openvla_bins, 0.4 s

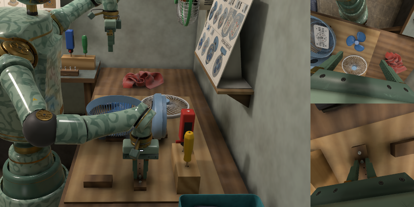R -49 230 1051, -4 91 42, -100 -2 -6, 20. L -197 -262 1448, -3 90 43, -6 -43 90, 110. Base. Camera 700, 4 -90 -43

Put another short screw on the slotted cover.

128 128 128 128 128 128 17 128 128 128 128 128 128 255 128 128 128
